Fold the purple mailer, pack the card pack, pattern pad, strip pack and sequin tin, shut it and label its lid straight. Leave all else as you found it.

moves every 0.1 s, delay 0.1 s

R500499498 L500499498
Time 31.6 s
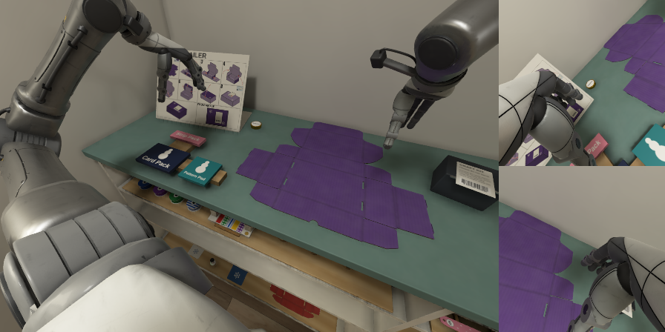C542 R585563347500600500568500574104t509490633i525612635m507613635r489613631e618524257 L455552382500600500432500426104t509510633i525388635m507387635r489387631e382560329 E542542

R500498498 L500497498
R500494499e499496502 L500494499e500495500
R500490499e499492502 L500490499e500490500
R500486498e499488501 L500486498e500486500
R500483498e499485501 L500482498e500483500
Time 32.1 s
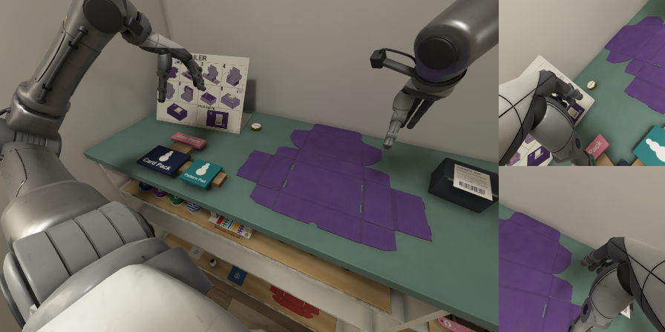C542 R585563347500600500568500574104t509490633i525612635m507613635r489613631e618525257 L455552382500600500432500426104t509510633i525388635m507387635r489387631e383561329 E542542

R500478498e499480501 L500477498e501479501
R500475498e498478501 L500474498e501476501
R500476498e498480501 L500476498e501478501
R500480499e499483502 L500481498e501482501
R500479499e499481502 L500480498e500480500
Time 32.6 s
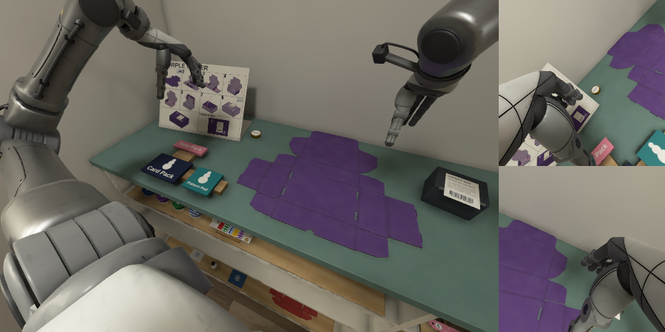C542 R585561347500600500568500574104t509490633i525612635m507613635r489613631e618524257 L455550382500600500433500426104t509510633i525388635m507387635r489387631e383560329 E542542

R500477498e499479501 L500477499e500477500
R500479498e499480501 L500478498e500478500
R500480498e499482502 L500479498e500480500
R500478498e499481502 L500478498e501479501
R500477498e499479501 L500477498e501478501
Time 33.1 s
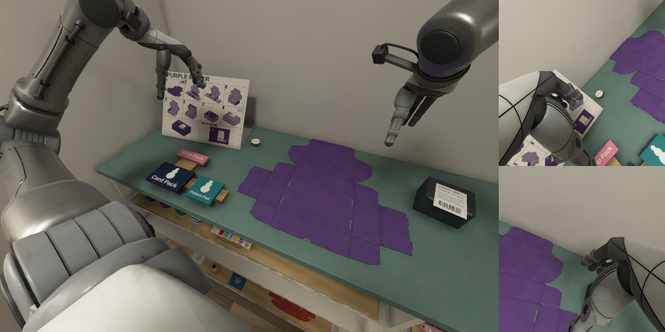C542 R585561347500600500568500574104t509490633i525612635m507613635r489613631e618524257 L455550382500600500433500426104t509510633i525388635m507387635r489387631e383560329 E542542

R500479498e499480501 L500479498e500479500
R500480498e499482502 L500480498e500480500
R500479499e499481502 L500478498e500479500
R500478499e499479502 L500477498e500477500
R501477498e499479501 L500477498e500477500
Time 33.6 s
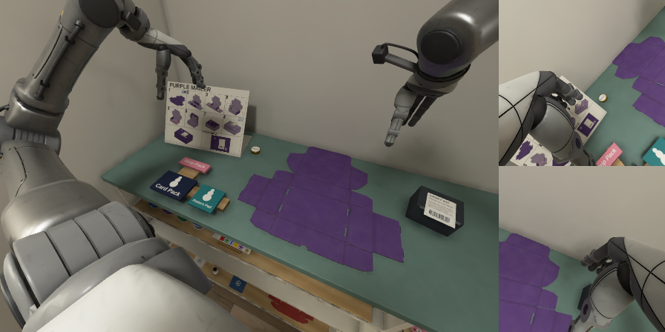C542 R585561347500600500568500574104t509490633i525612635m507613635r489613631e618525256 L455550382500600500433500426104t509510633i525388635m507387635r489387631e383561329 E542542

R500479498e499481501 L500479498e500479500
R500481498e499482502 L501481498e500481500
R500479498e499480502 L501478498e501479501
R500476498e499479502 L500476498e501477501
R500476498e499479502 L500476498e500477500
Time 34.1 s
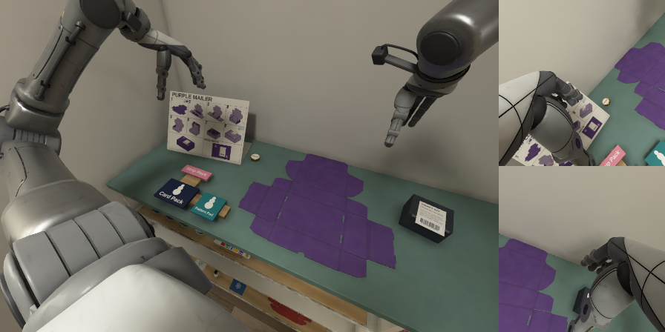C542 R585561347500600500568500574104t509490633i525612635m507613635r489613631e618525256 L455550382500600500432500426104t509510633i525388635m507387635r489387631e383561329 E542542

R500478498e499479502 L500477498e500477500
R500477498e499478502 L500477498e500477500
R500476498e499478502 L500477498e500477500
R500477498e499479502 L500477498e500477500
R500481498e499481502 L500479498e500479500
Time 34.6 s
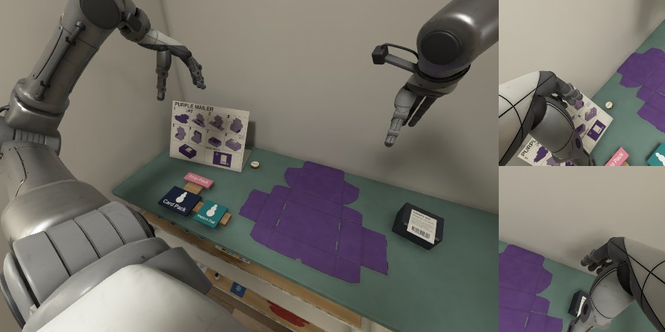C542 R585561347500600500568500574104t509490633i525612635m507613635r489613631e618525256 L455551382500600500432500426104t509510633i525388635m507387635r489387631e383561329 E542542

R500484498e500483502 L500484498e499483499
R500488498e500487501 L500488498e498487500
R500493498e499495502 L500492498
Re499499501
hold
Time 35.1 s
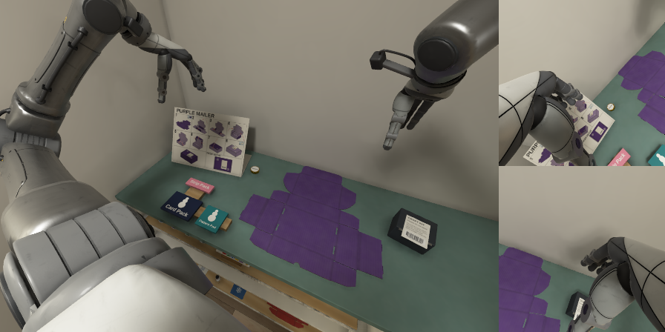C542 R585563347500600500567500574104t509490633i525612635m507613635r489613631e618524256 L455552382500600500433500426104t509510633i525388635m507387635r489387631e382561329 E542542

hold
hold
B500501502
B497505514
B494510532
B491515547
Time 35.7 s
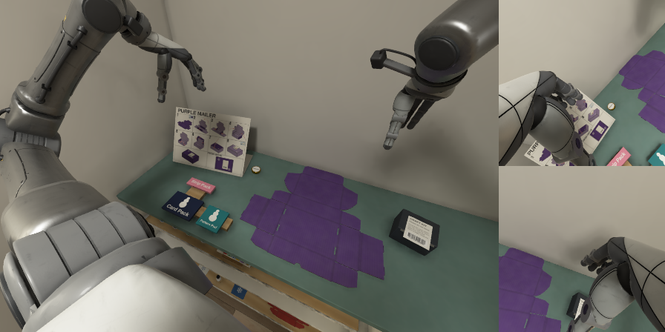C542 R585563347500600500568500574104t509490633i525612635m507613635r489613631e617524256 L455552382500600500432500426104t509510633i525388635m507387635r489387631e381560329 E542542

R493497500 B489517553
B490516549
B493512537
B497506519
hold
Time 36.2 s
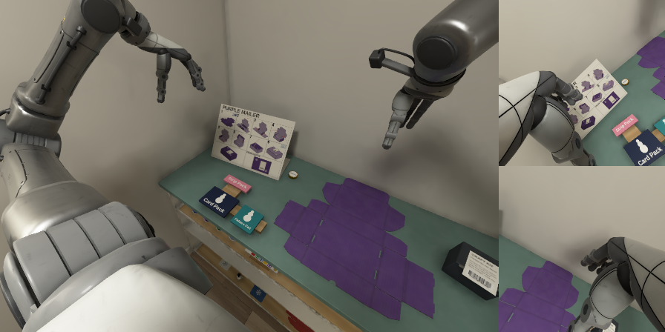C542 R585562346501600499567500574104t509490633i525612635m507613635r489613631e621524255 L455553382501600500433500426104t509510633i525388635m507387635r489387631e385561328 E542542

hold
hold
hold
hold
hold
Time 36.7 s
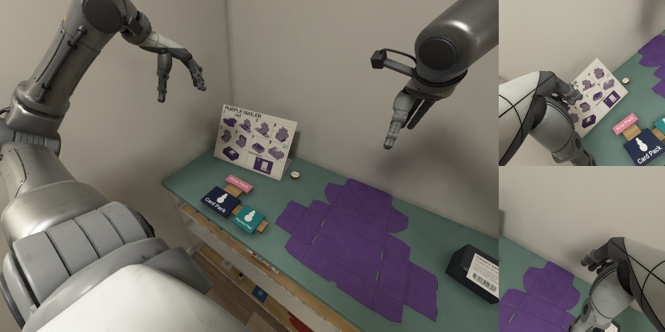C542 R585563347500600500568500574104t509490633i525612635m507613635r489613631e616524257 L455552382500600500433500426104t509510633i525388635m507387635r489387631e381560329 E542542

hold
hold
hold
hold
E486504
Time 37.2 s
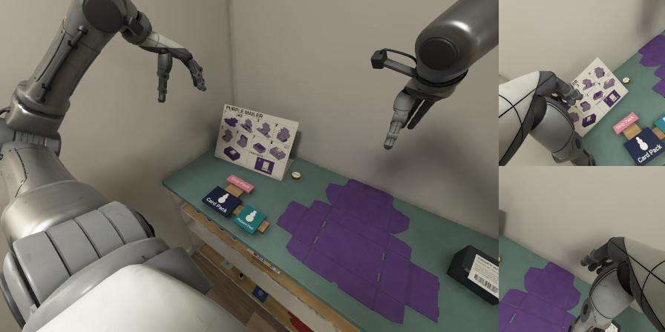C542 R585563347500600500568500574104t509490633i525612635m507613635r489613631e618524256 L455552382500600500432500426104t509510633i525388635m507387635r489387631e382560329 E542542

E459513
E425524
E397533
E383537
E386536
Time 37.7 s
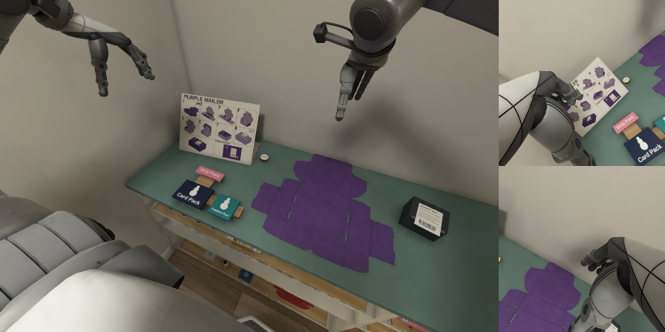C547 R551561366500600500546500589104t509490633i525612635m507613635r489613631e607522287 L417550366500600500454500411104t509510633i525388635m507387635r489387631e361558296 E527547

E407529
E441519
hold
hold
hold
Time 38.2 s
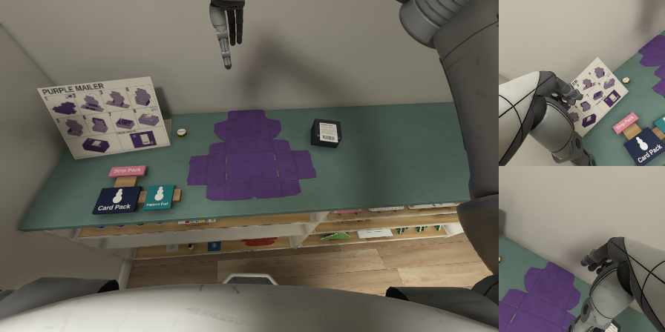C555 R486558376500600500502500600104t509490633i525612635m507613635r489613631e570519330 L364547317500600500498500400104t509510633i525388635m507387635r489387631e345556229 E501555

hold
hold
hold
hold
L501501499500500499500
L501507502501501497500
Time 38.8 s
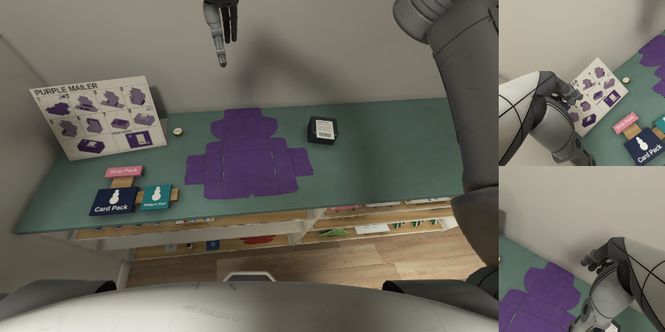C556 R484558376500600500501500600104t509490633i525612635m507613635r489613631e569519331 L364547316500600500499500400104t509510633i525388635m507387635r489387631e345555228 E500555

L501515506501502494500
L501525510502503490500e502524502
L504534515503505486500e504537505
L509542521504506483500e507544508
L515549526506506480500e512551510
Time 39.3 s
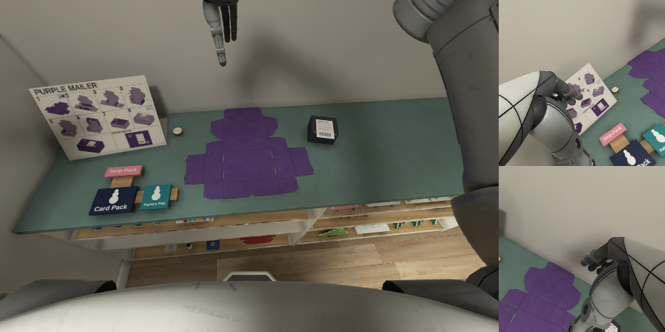C556 R484557376500600500501500600104t509490633i525612635m507613635r489613631e568519331 L365560322519598502493504400104t509510633i525388635m507387635r489387631e346566228 E500555

L525555531507507477500e517558514
L537559537508508475500e523562520
L551560543509509473500e530564526
L565562548509510475500
L570569551508512488500e542557542
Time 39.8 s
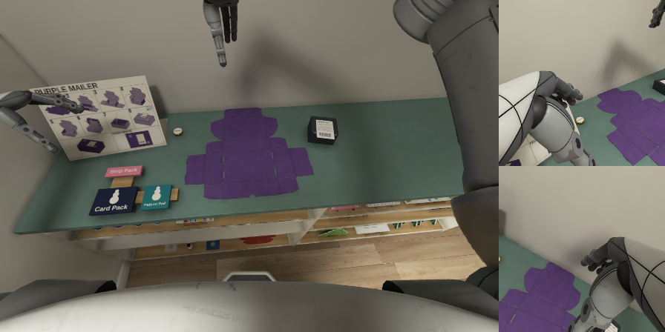C556 R484558376500600500501500600104t509490633i525612635m507613635r489613631e569519331 L386592343562578507483522404104t509510633i525388635m507387635r489387631e357597237 E500555

L571577551508515505500e544546550
L576579547509518516500e546536553
L585573540511522521500e548528554
L593562534513525523500e550522554
L596551527515527524500e551515552
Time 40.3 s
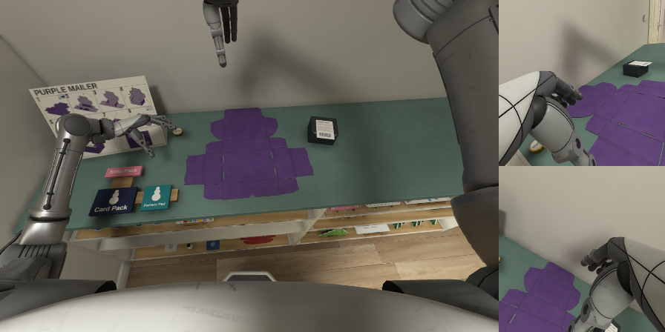C556 R484558376500600500501500600104t509490633i525612635m507613635r489613631e568519330 L433636369545589498441529424104t509510633i525388635m506387635r489387631e386622269 E500555

L593540520517528523500e550509547
L588529514517528522500e548504542
L580521509517526520500e545500537
L569514506516524518500e540497531
L557508503514520515500e534496526
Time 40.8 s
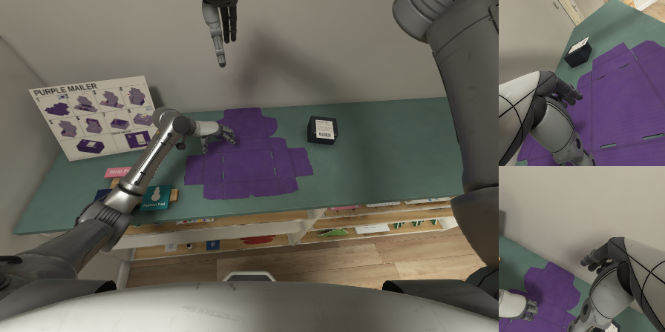C556 R483558376500600500501500600104t509490633i525612635m507613635r489613631e568519330 L474653377513599511407516467104t509510633i525388635m506387635r489387631e406625286 E500555

L545504501512517512500e528496519
L532502500509512508500
L519500499506507505500
L508499498
hold
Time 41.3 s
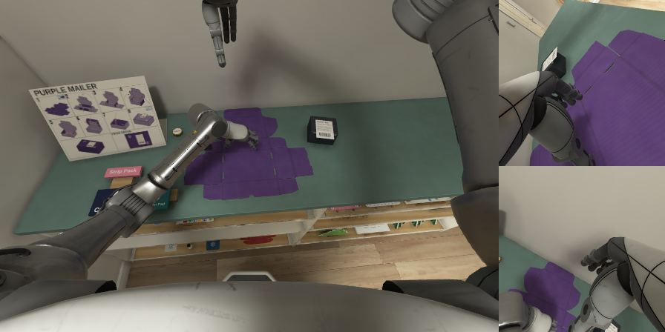C556 R483558376500600500501500600104t509490633i525612635m507613635r489613631e567519330 L492655379500597526400502493104t509510633i525388635m506387635r489387631e419623295 E500555

hold
hold
hold
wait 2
L500498498
hold
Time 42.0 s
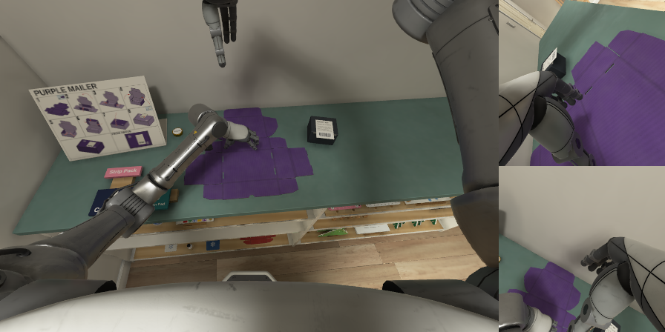C556 R483558376500600500501500600104t509490633i525612635m507613635r489613631e568519330 L492655378501597526400503492104t509510633i525388635m506387635r489387631e419623295 E500555

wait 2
R500500498
R498502497499500502500
R495507494497501505500
R490513491495501509500e502512503
R485518487493502514500e506516503
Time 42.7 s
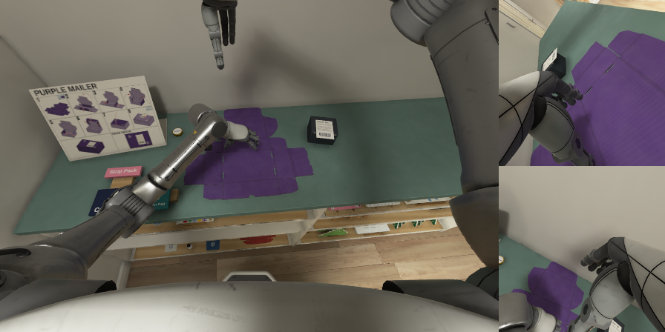C556 R482559375497600498502502600104t509490633i525612635m507613635r489613631e568520331 L492655378501597526400503492104t509510633i525388635m506387635r489387631e419623295 E500555

R481522482489503518500e507523504
R477524477485505522500e509528504
R473524472481508526500e510534504
R471522466477510529500e512539503
R471518462471513532500e515544501
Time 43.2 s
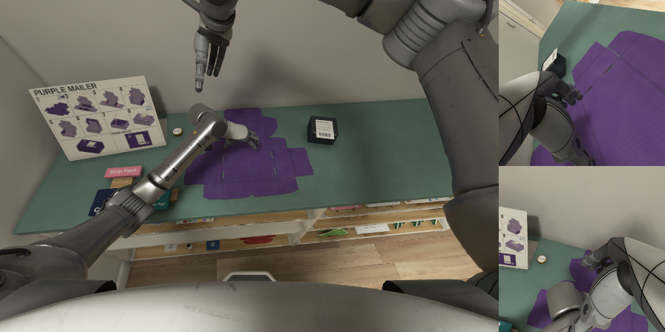C556 R468571364460589477505527596104t509490633i525612635m507613635r489613631e572532332 L492654378501597526400503492104t509510633i525388635m506387635r489387631e419623295 E500555

R473511460465516534500e515548499
R475502461459519535500e516551496
R476491467454521536500e515554493
R477478478453522537500e511552491
R481469491453522536500e506548490
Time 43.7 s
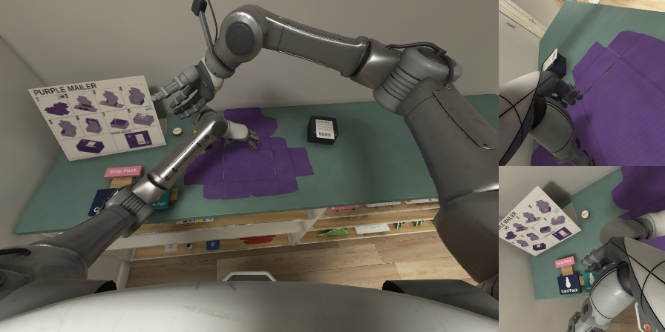C556 R451572344411521461495583556104t509490633i525612635m507613635r489613631e580557331 L491654378501597526400503492104t509510633i525388635m506387635r489387631e419623295 E500555

R488464503452521536500e505547488
R498466515449521537500e503547486
R509472526445521537500e502548484
R520481535443521537500
R530493541442520538500
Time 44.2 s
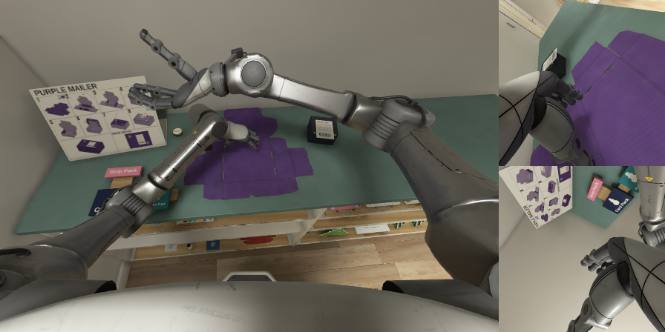C556 R447552351419445520441579483104t509490633i525612635m507613635r489613631e583579325 L492655378501597526400503492104t509510633i525388635m506387635r489387631e419623295 E500555

R538508544441520539500
R544525544441520539500e498548473
R548540540443520539500e498544472
R550553533445522539500e497542470
R551565524448523538500e497539470
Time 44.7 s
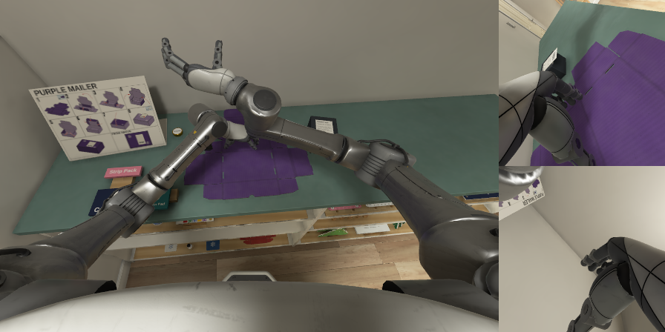C556 R470562378478476595405485474104t509490633i525612635m506613635r489613631e584602313 L492654378501597526400503492104t509510633i525388635m506387635r489387631e419623295 E500555

R549573513451525536500e497535470
R547576501454526534500e496531471
R543577490457528531500e496528471
R540576481461529527500e496525473
R535571472465529523500e496522474
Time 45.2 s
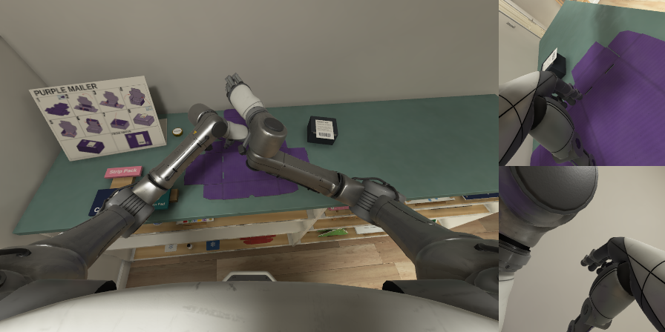C556 R498605383509561579442438554104t509490633i525612635m506613635r489613631e583620297 L491655378501597526400503492104t509510633i525388635m506387635r489387631e419623295 E500555

R531565466469528519500e495519476
R526558461472526515500e495517477
R514552453474522511500e490518475
R493544445477512507500
R474530445484501504500
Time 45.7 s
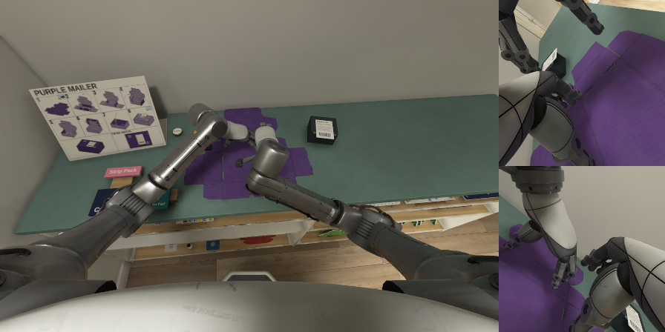C556 R512641361507596528498472596104t509490633i525612635m506613635r489613631e581631282 L491655379501597526400503492104t509510633i525388635m506387635r489387631e419623296 E500555

R467517452490494502500e474517474
R470508463494493502500e476513478
R478504474496494502500e483508485
R487502483497496501500e489504492
R494501491e494502496
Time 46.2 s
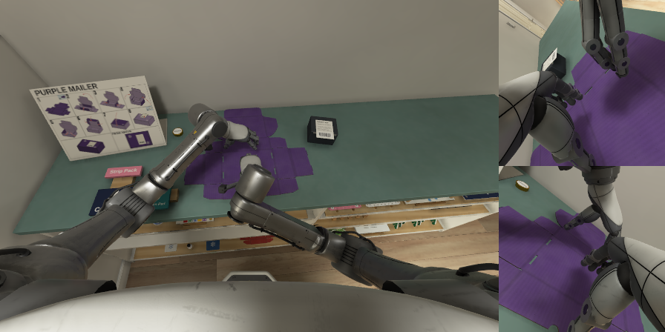C556 R498651338500599510494490599104t509490633i525612635m506613635r489613631e570640269 L492655379501597526400503492104t509510633i525388635m506387635r489387631e420623296 E500555

hold
hold
hold
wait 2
R500498498
hold
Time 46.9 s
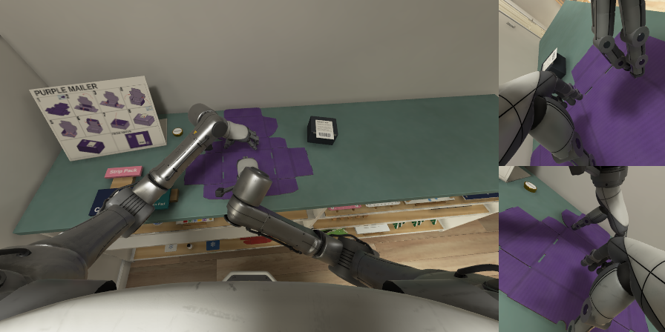C556 R496652336500600509492491599104t509490633i525612635m506613635r489613631e568640267 L492655379501597526400503492104t509510633i525388635m506387635r489387631e419623296 E500555

hold
R501499499
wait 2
Ri499500500m500494500r500499500
Ri496500500m499469495r499481501
Ri494500500m499444473r499449488
Ri493500500m500446455r500435456
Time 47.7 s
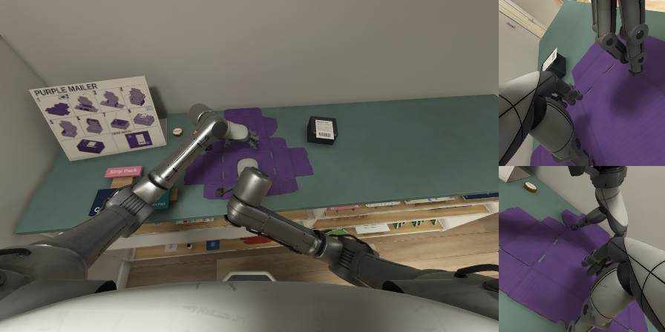C556 R496651336500600509492491599095t509490633i522612635m506590633r488600632e568640267 L492655379501597526400503492104t509510633i525388635m506387635r489387631e419623296 E500555

Rm501470454r501456446
Rr502484459
Rm501499491r501498484
Rm500499497r501499493
Rr500500496
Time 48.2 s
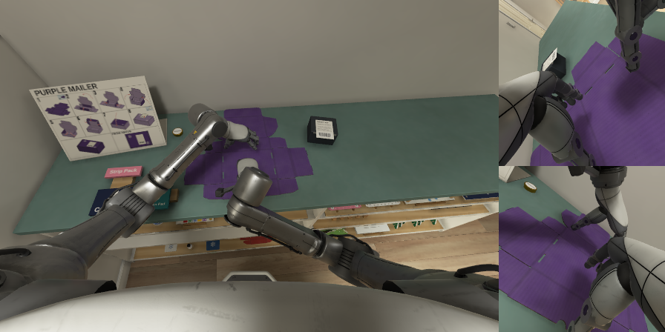C556 R496651336500600509492491599074t509490633i517612634m507547582r489543575e568640267 L492655379501597526400503492104t509510633i525388635m506387635r489387631e419623296 E500555

hold
Li499500500m500507500r500502500
Li496500500m499528494r499521500
Li493500500m499554474r499555485
Li493500500m500554451r500562458
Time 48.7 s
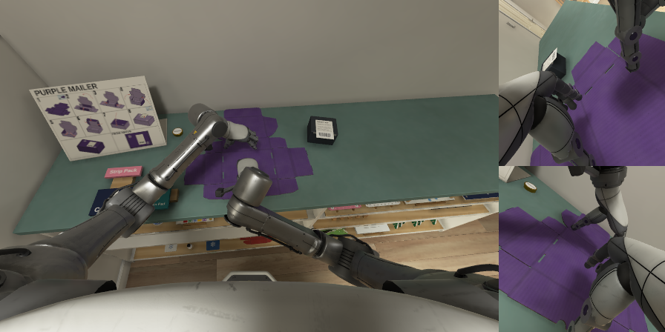C556 R496651336500600509492491599073t509490633i516612634m507547581r489543572e568640267 L492655379501597526400503492096t509510633i522387635m506409632r488402632e419623296 E500555

Lm501532458r501542444
Lr502514459
Lm501502492r501502482
Lm500501494r501500494
Lm500500496r500500498
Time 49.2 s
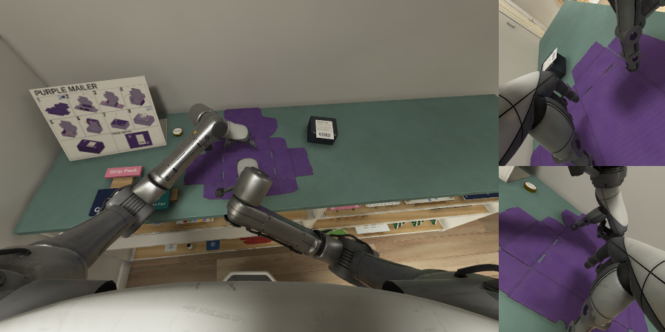C556 R496651336500600509492491599073t509490633i516612634m507547581r489543572e568640267 L492655379501597526400503492074t509510633i517388634m507453583r489457573e419623296 E500555

R500500499t501503501i500494502 L500500499t501497501i500506502
R500506498502500501500t501507501i500490502 L500508499t501493501i500510502
R501515496505499501500t502510501i500488501 L500518499500501500500t502490501i500512501
R501523497t502510500i500489500 L501523498t502490500i500511500
R501528498502500501500t502509500i500491498 L501524498t502491499i500509497
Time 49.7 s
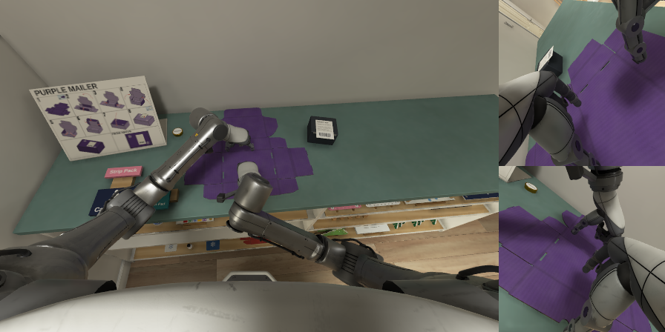C556 R496656335499599513491487599058t510499634i517600636m507547581r489543572e570641264 L491660379501597526400503493059t510501634i517400636m507453580r489457571e420624295 E500555

R500529499t502509497i500491494e507502492 L500524499t502491497i500509494
R500528499t502510494i500491491e506501495 L500522499t502491494i500509491
R500518499t503510491i500493491 L501514499t502490492i499504495
Rt501505495 Lt501495495i499504495
Rt501504495i500497497 Lt501496495i500504496
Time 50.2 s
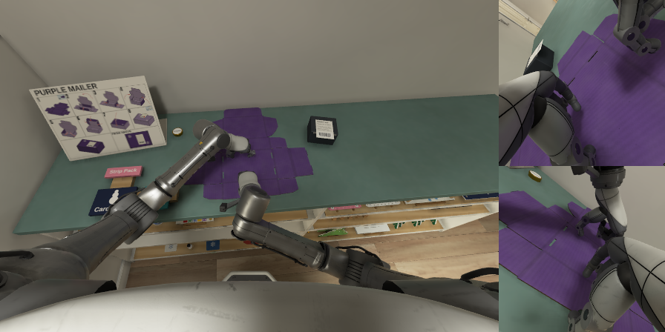C556 R496669335498599514492486599034t513515627i517585626m507547581r489543572e573642260 L492671379501597526400503493036t513485627i516413627m507453580r489457571e421626293 E500555

Rt501503496 L499499499t501497496
hold
Rt499501503i500496499m500500499r500500499 L500500499t500498502i501504499m500500499r500500499
R499500500t500499502i499500500 L500503500t500501502i500499500m500501500r500500499
R498501500t500500501i500499500 L499507500t500500501i499500500m500501500r500500501
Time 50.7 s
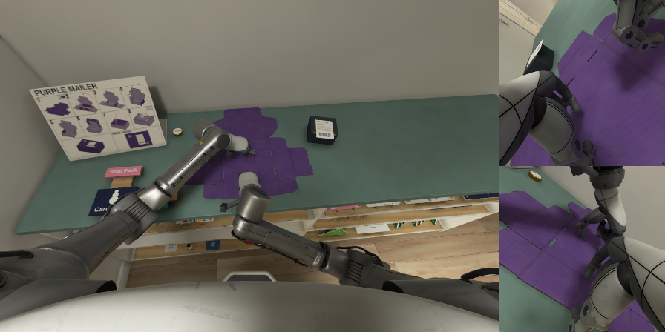C556 R496669335498599514492486599030t514518625i517581623m507547580r489543571e573642260 L491671379501597526400503493030t514482624i517419623m507453580r489457571e421626293 E500555

Rt501501497i500502500 L499508500t500499497i499498500m500500501r500500501
Rm500500501r500500501 L499508499m500499500
L500508499
L500509498
Lt500499501
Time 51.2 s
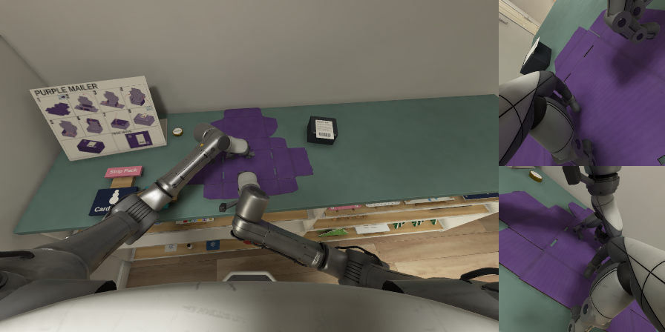C556 R495669336498599514492486599030t514519622i517583623m507547580r489543572e573642260 L491675380501596526400503493031t514482621i516418623m507453580r489457572e422627293 E500555

L500508498t500499502i500500501
hold
Lt500499503
hold
Li500500502
R500499501 Lt500499503
hold
L500509498i500499501
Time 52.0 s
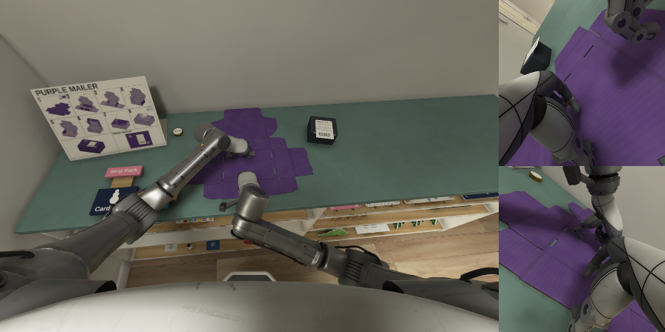C555 R495669336498599514492486599030t514519622i517583623m507547581r489543572e573642261 L491675380500596526400502493030t514482622i516418624m507453580r489457572e422626294 E500555

hold
hold
L500510498t500499503
R501500500 L500511498
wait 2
Lt500499503
hold
R500501501
R500506501 Li500498500
R500511502
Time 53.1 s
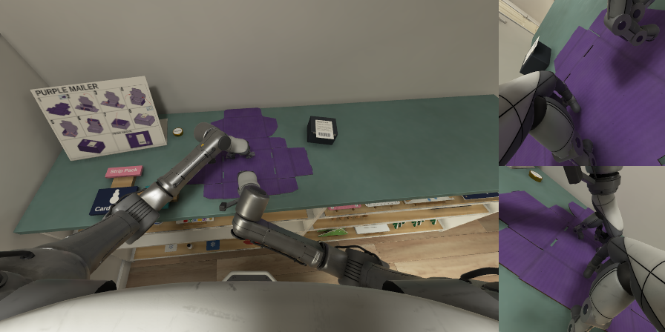C555 R495670337498599514492486599030t514519622i517583623m507547581r489543572e573642261 L491675380500596527400502493030t514481622i516418624m507453580r489457572e422626294 E500555

R500512502
R500510502 Lt500499503
R500506504
R500502506 Li500499501
R500501507
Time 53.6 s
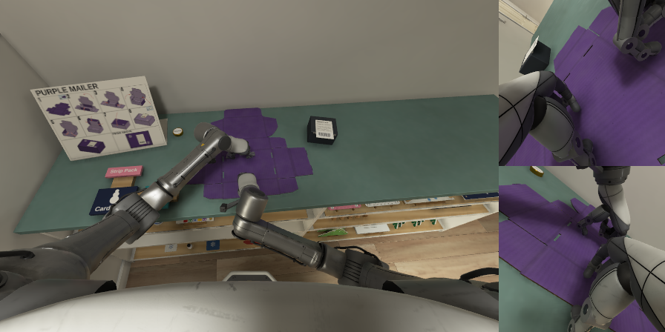C555 R495675339498599514492486599030t514519622i517583623m507547581r489543572e573642261 L491675380499596526400501493030t515481622i516417623m507453580r489457572e422626294 E500555

R500500507
hold
R501501503t501504500
Rt501505500
Rt501506500
Rt501507500 Lt500500503
R502501504501501500500t501508500
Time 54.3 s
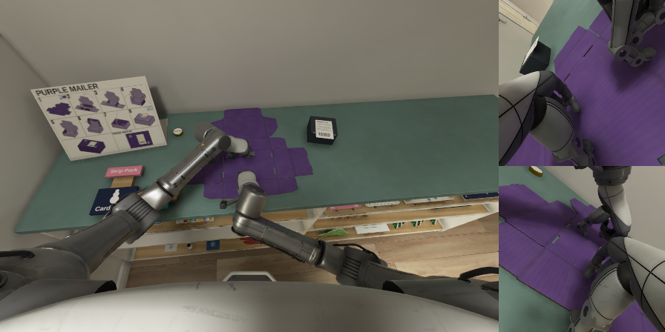C555 R495675340498599514492486599034t514515622i517583623m507547581r489543572e572642263 L491675381500596527400502493030t515481622i516417624m507453580r489457572e422626294 E500555

R502500505503501500500t502509500
R502497505505500500500t502510500e505499502
R502495504507500500500t502512500
R502491503507500501500t502514499
R501488502507499501500t503515498
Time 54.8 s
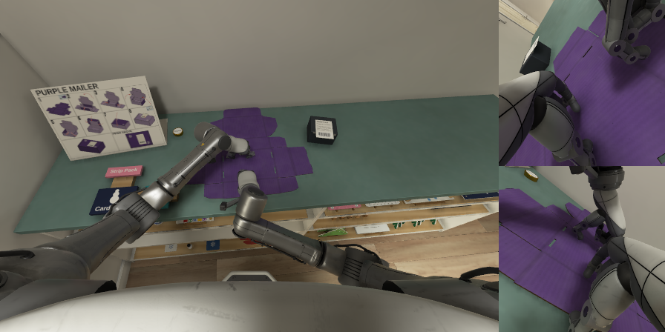C555 R495673341498598520493480598036t513512623i517583623m507547581r489543572e573642262 L491675381500596527400501493030t514481622i516417624m507453580r489457572e422626294 E500555

R500488503506500500500t503516497 Li500499500
R500489505504500500500t503517497 Li501500500
R500489506503500500500t503518497 Li501500500
R500489507503500500500t504519496 Li500501500
R499489507504500501500t504520496
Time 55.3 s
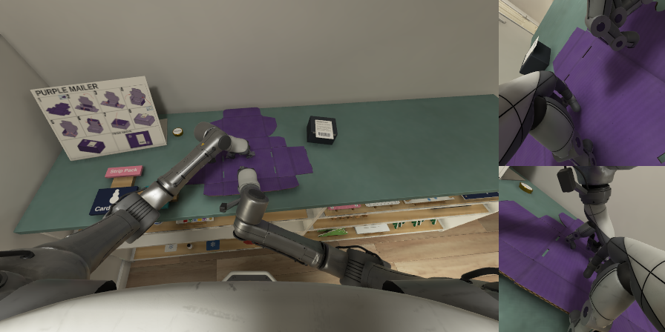C555 R495667342498596528493472596036t513513623i517583623m507547581r489543572e573642261 L491675381499596527400501493030t514481622i517417623m507453580r489457572e422626295 E500555

R499490508505500501500
R499491508506500501500
R499491509506500501500t503518497e503497506
R499492511507500500500 Lt500500502
R498492511507500500500t503516498
